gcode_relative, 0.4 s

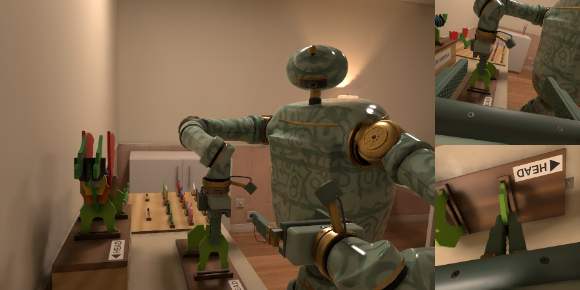R 445 65 104, 0 0 -100, 21 98 0, 6. L 422 316 240, -19 -98 -1, -98 19 0, 110. Base. Camera 773 743 428, -43 -89 -12, -90 43 4

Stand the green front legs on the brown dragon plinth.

T1 G91 G1 X-1.3 Y0.8 Z-11.2 A0.4 B-0.2 C0.5 S0.0
